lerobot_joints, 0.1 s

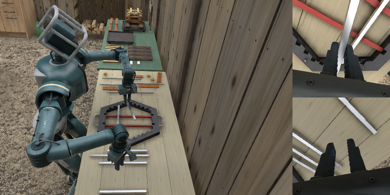R joints 94 88 -91 110 -88 93 -124, 365 -444 141, 0 1 -100, -56 -83 0, 22. L joints 86 27 -84 110 88 -95 10, 392 56 131, -1 0 -100, -96 -29 1, 12. Torso joints 377. Base. Camera 391 -1133 1037, 8 80 -59, 100 -5 7
{"right_j1.pos": 94.4, "right_j2.pos": 88.1, "right_j3.pos": -91.3, "right_j4.pos": 110.0, "right_j5.pos": -88.4, "right_j6.pos": 92.9, "right_j7.pos": -124.2, "right_grip.pos": 20, "left_j1.pos": 85.7, "left_j2.pos": 26.7, "left_j3.pos": -83.8, "left_j4.pos": 109.7, "left_j5.pos": 88.1, "left_j6.pos": -95.3, "left_j7.pos": 9.6, "left_grip.pos": 11, "t1.pos": 376.8, "forward.pos": 0.0, "left.pos": 0.0, "turn_left.pos": 0.0}

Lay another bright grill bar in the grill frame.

{"right_j1.pos": 94.4, "right_j2.pos": 88.1, "right_j3.pos": -91.3, "right_j4.pos": 110.0, "right_j5.pos": -88.3, "right_j6.pos": 92.9, "right_j7.pos": -124.2, "right_grip.pos": 20, "left_j1.pos": 86.0, "left_j2.pos": 21.1, "left_j3.pos": -83.9, "left_j4.pos": 106.0, "left_j5.pos": 87.7, "left_j6.pos": -94.9, "left_j7.pos": 1.0, "left_grip.pos": 0, "t1.pos": 377.1, "forward.pos": -0.1, "left.pos": 0.0, "turn_left.pos": 0.0}
